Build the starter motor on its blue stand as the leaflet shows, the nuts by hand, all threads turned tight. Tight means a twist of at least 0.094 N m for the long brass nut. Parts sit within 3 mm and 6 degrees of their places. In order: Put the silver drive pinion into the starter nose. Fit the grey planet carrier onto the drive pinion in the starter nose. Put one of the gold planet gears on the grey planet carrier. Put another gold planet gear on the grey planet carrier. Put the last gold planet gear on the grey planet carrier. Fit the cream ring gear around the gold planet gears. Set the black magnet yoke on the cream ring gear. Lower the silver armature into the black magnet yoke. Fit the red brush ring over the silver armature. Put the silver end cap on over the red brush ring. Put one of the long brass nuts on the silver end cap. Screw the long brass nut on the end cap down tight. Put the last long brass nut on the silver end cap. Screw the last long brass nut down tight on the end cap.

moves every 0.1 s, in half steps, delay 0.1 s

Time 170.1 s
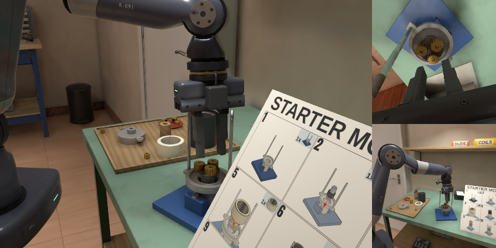C521 R513568386505599486595500530028e430490411

hold
R505490506500496500503
R512480517500490500508
R521466532500482500500
R524460546502476500508
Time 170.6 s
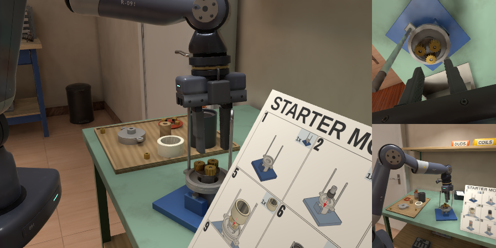C521 R515565389505599487594500535036e431490412

R517466559502472500500
R504482566500470500506
R486502571500468500500
R470522573500468500507
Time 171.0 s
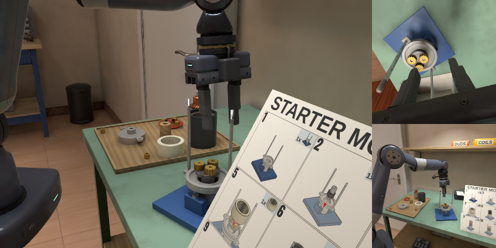C521 R518560400507599488586500551050e430490415

R460532574500468500500
R458536576500468500507
R458536576502468500500
R458536574502468500506
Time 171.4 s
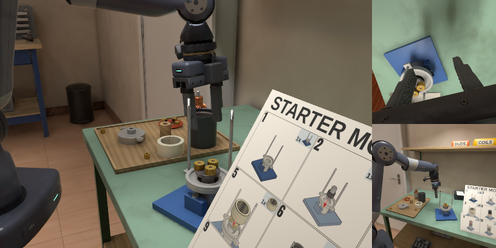C521 R510566417510599490571500571064e423486420

R456538574500466500500
R458538574500464500507
R458536574502464500500
R458536574502466500505
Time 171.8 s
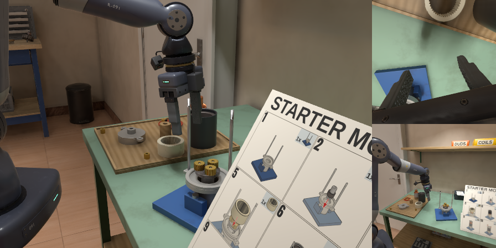C521 R501575433512599493550500587077e418484424

R462532568500468500500
R467528557500472500500
R476520542502478500500
R484512525502486500500
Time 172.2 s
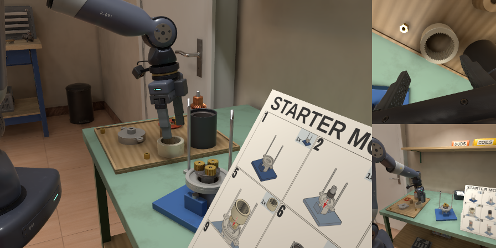C521 R492583449514599496526500597082e415483428

R493506511
R498502502500498500503
hold
hold
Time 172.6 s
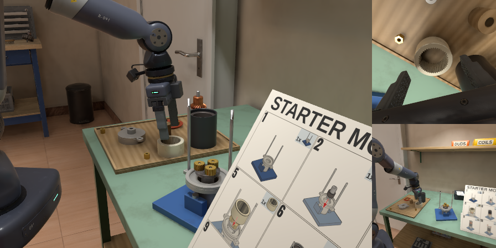C521 R491584451514599497521500598085e415483429

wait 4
R500500496
hold
hold
hold
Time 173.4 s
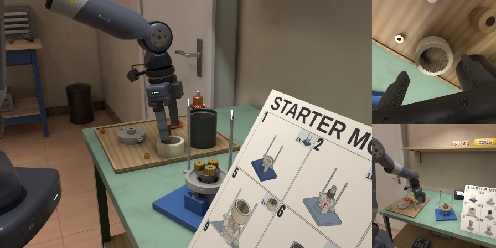C521 R491584451514599497521500598085e415483429

R500504500
R500512500500500500497
R498522498
R498526498500500500494
R500526500
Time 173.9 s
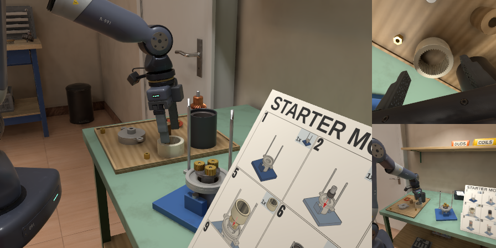C521 R491587451514599497521500598082e416484429

R498524500
R498516498
R498508498
hold
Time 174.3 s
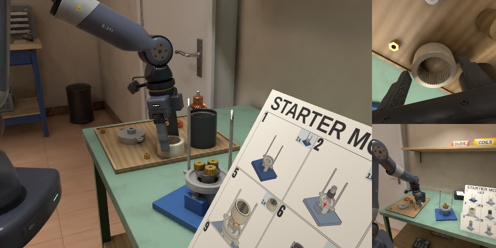C521 R491592451514599497521500598079e419485430

hold
R500500498502502500460
R500500498502502500460
R500498498500500500460
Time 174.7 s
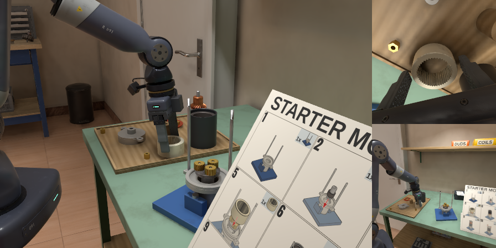C521 R491592451514599497522500598076e419485430

R500498500500498500460
R500498500500500500490
R498498498500500500490
R498498498500500500490
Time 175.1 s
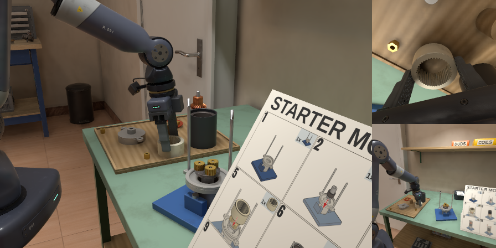C521 R492592451514599497522500598067e419485430

hold
hold
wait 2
R500492498
R500480498
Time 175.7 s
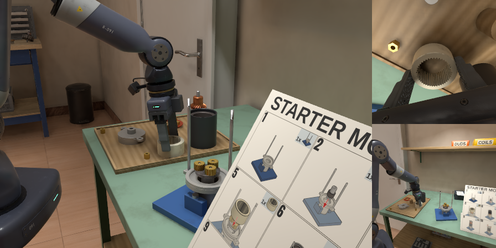C521 R491592451514599497522500598066e419485430

R500462496
R499448494500502500500
R503434484500504500500
R508422471500508500500
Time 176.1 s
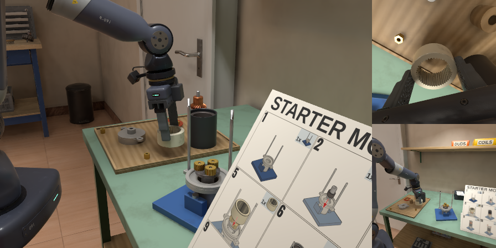C521 R492581450514599497523500597066e414483428

R512414457500510500500
R515408446500514500500
R517408442500516500500
R517408442500516500500
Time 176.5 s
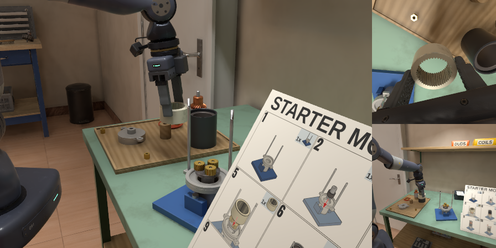C521 R495564441514599496531499595066e409482425

R517408442498514500500
R519408440498514500500
R519414438500516500500
R521422436500516500500
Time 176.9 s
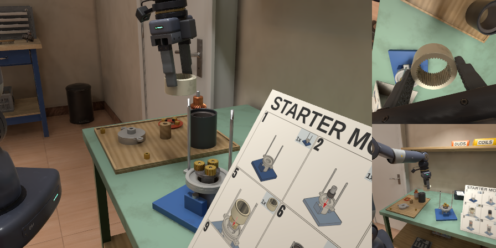C521 R499544428513599495542500591066e408481422

R522442428500518500500
R525468418500520500500
R528494409500522500500
R532510403498522500500
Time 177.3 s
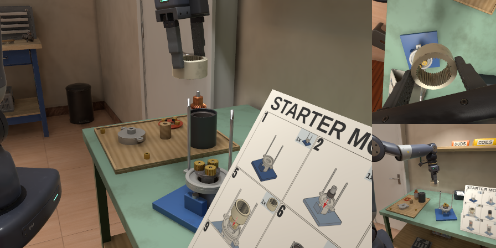C521 R505534409512599493556499583066e415483418

R530518407498520500500
R525516420500518500500
R517510440500512498500
R509506463498508498500
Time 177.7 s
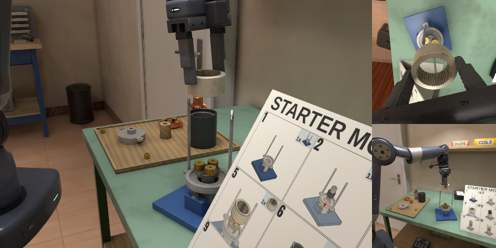C521 R511538392510599492567499575066e423486413

R503502484
hold
hold
hold
hold
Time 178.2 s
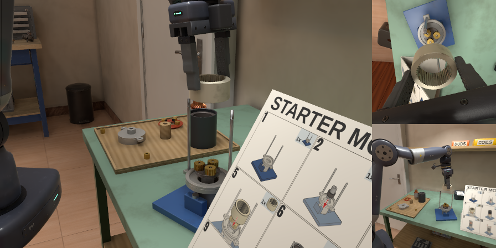C521 R512538390511599490568500573066e423486412

hold
hold
R498498500
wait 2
R498504500
R498514500502500500500
R498528500
R498540500
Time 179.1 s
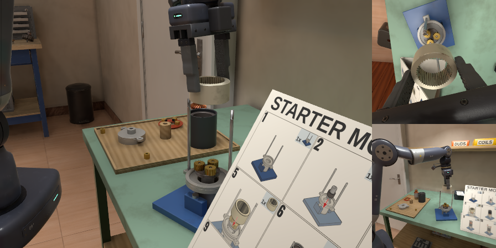C521 R512540390511599491568499573066e423486412

R498552500
R498558500
R498560500
R498560500
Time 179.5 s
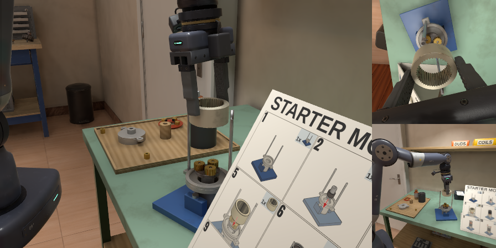C521 R512552390511599491568499573066e424487412

R498558500
R500552500
R500538500
R498524500
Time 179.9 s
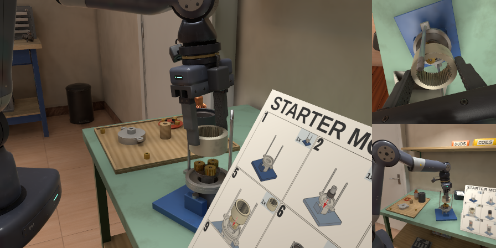C521 R512565390511599491568499573066e426487412

hold
R498502498
hold
hold
